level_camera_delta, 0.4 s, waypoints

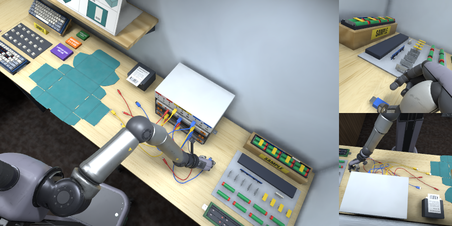R 246 1079 301, 36 83 43, 85 -10 -52, 16, tips 12 19 104, 13 59 105, 5 36 62, -8 34 55. Base. Camera 1130, 5 89 45, 100 -5 0

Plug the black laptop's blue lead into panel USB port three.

R484511486524507497501t500500500i500500500m500500500r500500500 B500500500
